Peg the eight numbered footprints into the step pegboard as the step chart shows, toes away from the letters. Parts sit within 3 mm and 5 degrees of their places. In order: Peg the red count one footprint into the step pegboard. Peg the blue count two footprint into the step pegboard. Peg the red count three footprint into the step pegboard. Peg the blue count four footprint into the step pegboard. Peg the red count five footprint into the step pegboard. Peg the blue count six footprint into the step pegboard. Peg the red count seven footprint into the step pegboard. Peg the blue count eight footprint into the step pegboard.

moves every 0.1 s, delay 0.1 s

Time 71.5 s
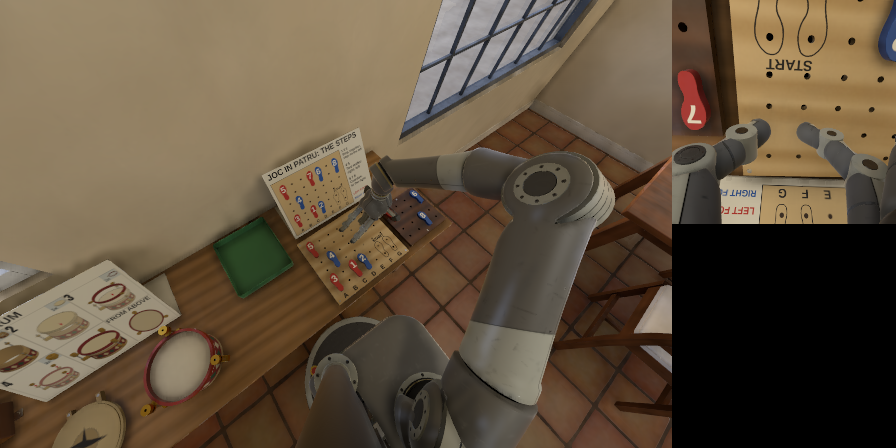C562 R537703363498600499419498442026t500474676i530617664m500523678r470625657e577571298 E556562

R545500526i500505496
R545500525
R545500525
R545500525i500505496
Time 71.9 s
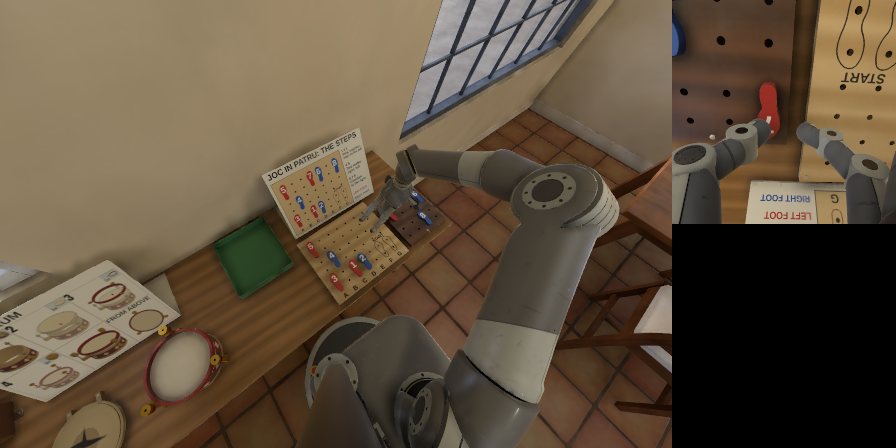C562 R557703374498600499419498442026t500474676i530620662m500523678r470625657e584577298 E556562

R544500525i500504496
R545500525
R545501525500499499500i500504496
R541502523
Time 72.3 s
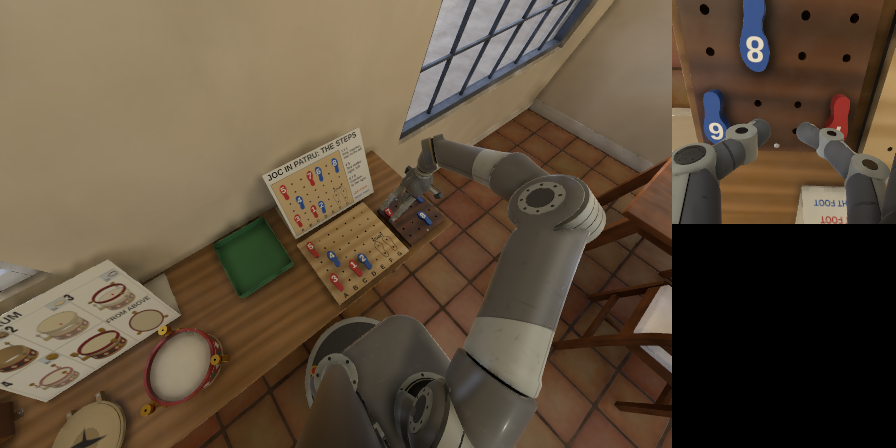C562 R577703385498600498419497442026t500474676i530620661m500523678r470625657e589585299 E556562

R535503521
R527504516
R519505510
R510505505
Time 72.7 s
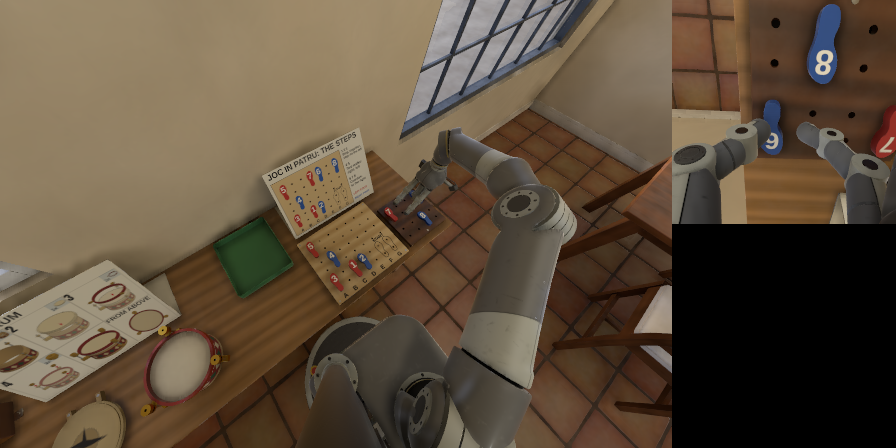C562 R591705392498600498419497441026t500474676i530621660m500523678r470625657e590596303 E556562

R504504502
R501502501
hold
hold
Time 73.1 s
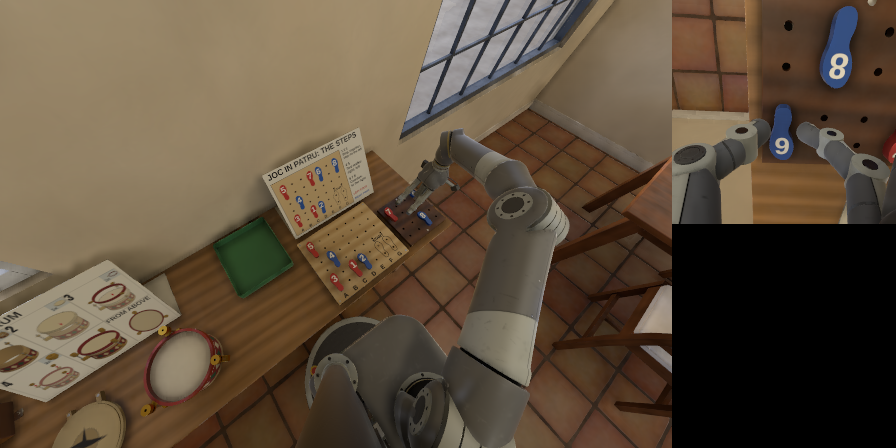C562 R593707393499600498419498441026t500474676i530621660m500523678r470625657e589599304 E556562

R499505500
R500510500
R500513500
R500512500
R500510499
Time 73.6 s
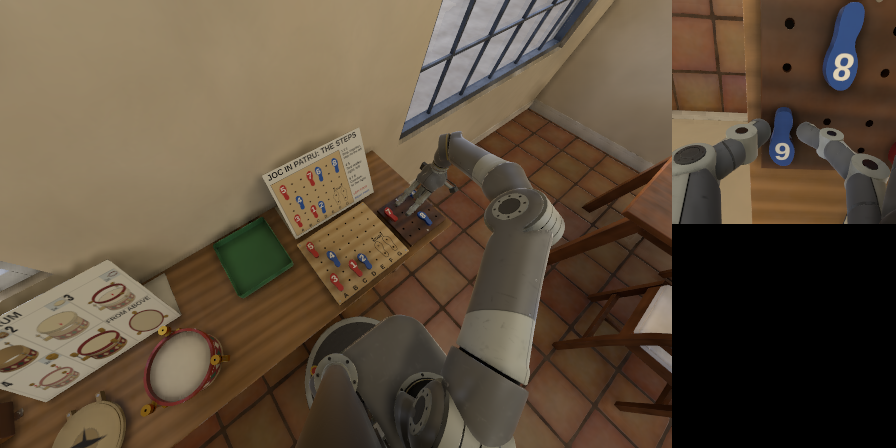C562 R593710393499600498419498441026t500474676i530621660m500523678r470625657e589601304 E556562

R500506499
R500503499
R500501500
hold
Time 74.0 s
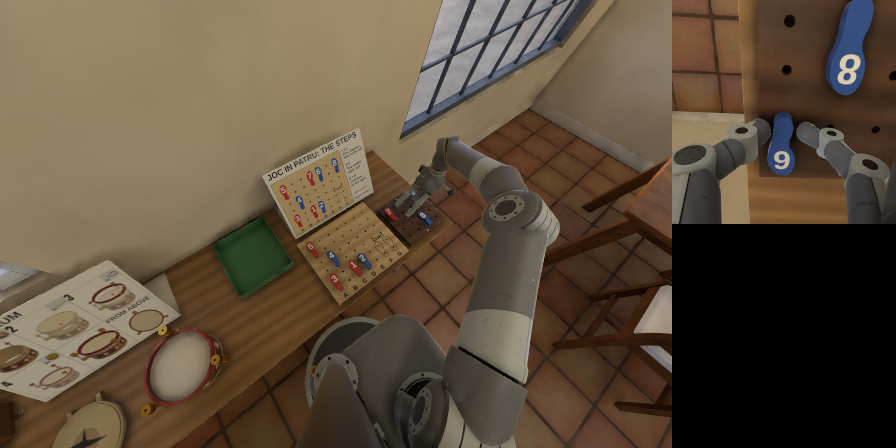C562 R593713393499600499419498441026t500474676i530621660m500523678r470625657e589603305 E556562

hold
Rt500505500i500504497m500494500
hold
Rt500505500
Rt500500499m500494500
Rt500504498i500499501m500495498r500499501
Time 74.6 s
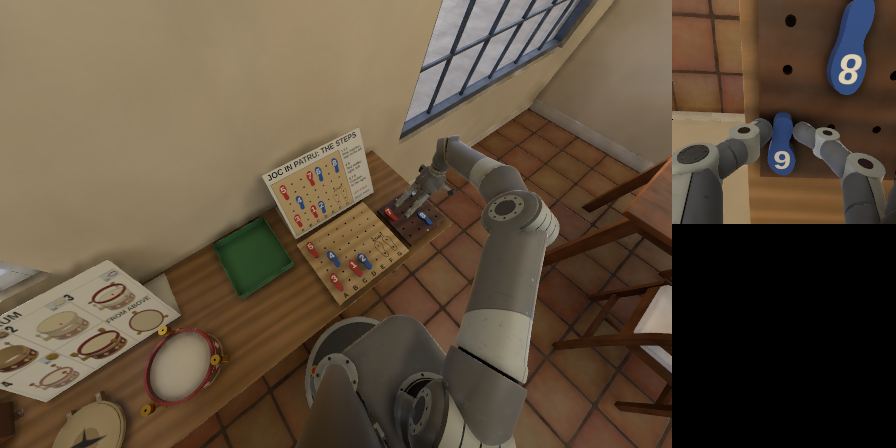C562 R593713394499600499419498441020t500476677i530624657m500519679r470625657e589603305 E556562

Rt500507498i500494505m500492497r500493506
R500498500i500493506m500494497e504501498
R500492499t500508498i500492506r500492506e505497497
R498484499t500507498i500492506m500494498r500492506e502489496
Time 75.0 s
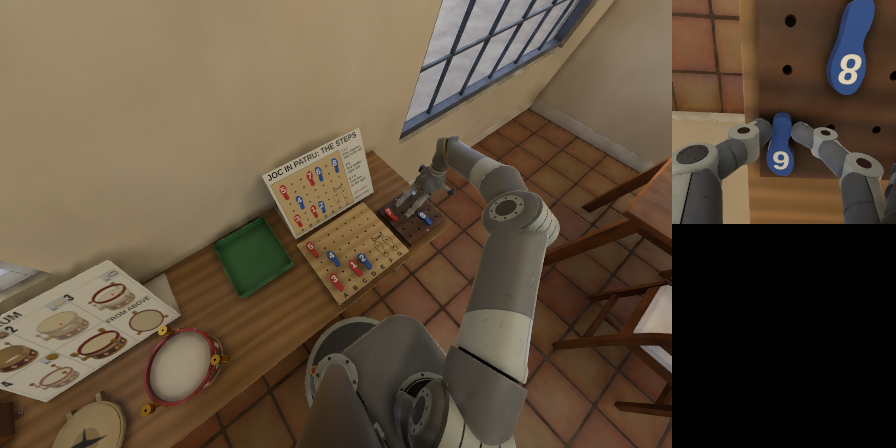C562 R593713393499600499419498441018t500476676i530620661m500517678r470620661e590603304 E556562

R495476498t500504498i500492506m500495498r500492506e500481496
R485476493t500503499i500492505r500492505
R472482486i500495503r500495503
R460489480i500498501r500498501
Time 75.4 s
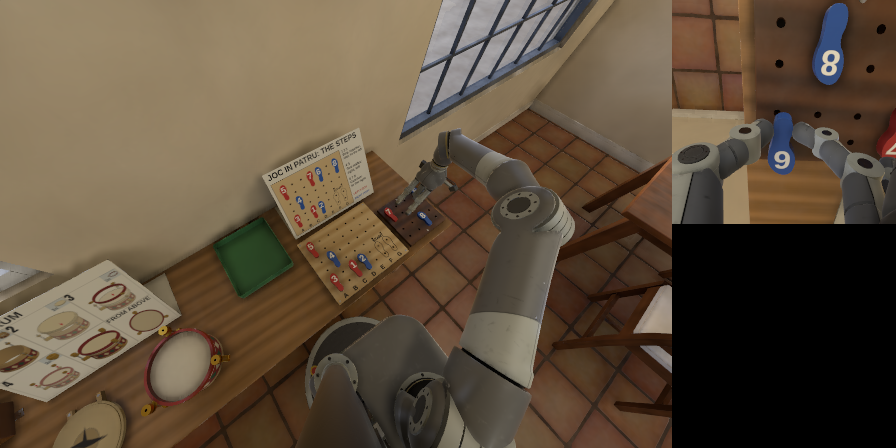C562 R590705392499600499419498441018t500477676i530611668m500518678r470611668e590596302 E556562

R453494477i500501499r500501499
R450498476
R450499476
R450500476t500504499
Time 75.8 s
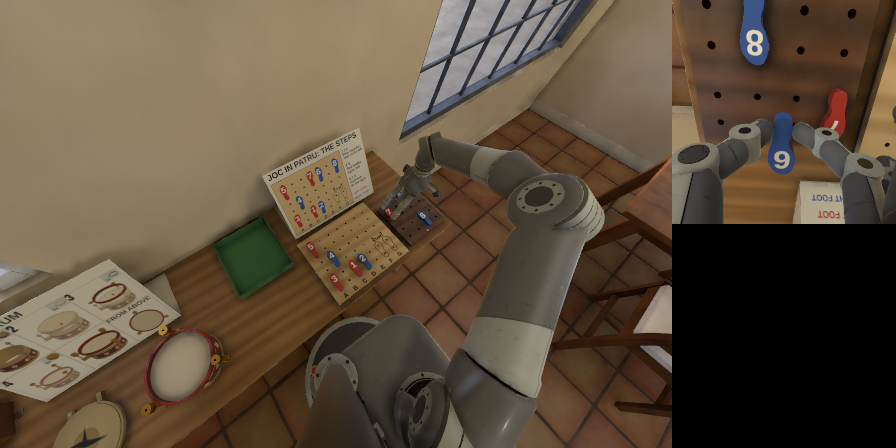C562 R570702383499600499419499441018t500477676i530609669m500518678r470609668e587583300 E556562

R450500475i500499501m500494498r500499501
R451499475e487487499
R450499476i500498501r500498502
R450500476i500499501r500499501
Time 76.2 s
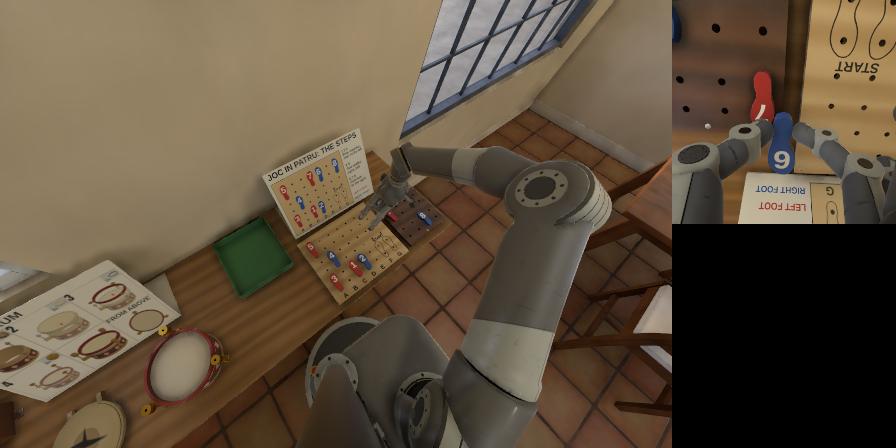C562 R548702372499600499419499441018t500477676i530609669m500518678r470609669e581575299 E556562

R450499476i500499501r500499501
R453501477t500505498i500498501m500493498r500498501
R458504480500500501500t500506498i500496502m500492497r500496502
R467508484i500495503r500495502
